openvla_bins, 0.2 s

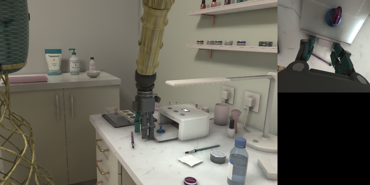R 22 159 975, -1 98 22, 41 20 -89, 58. Camera 394, 1 -98 -22

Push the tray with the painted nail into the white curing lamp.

143 128 135 128 128 128 132
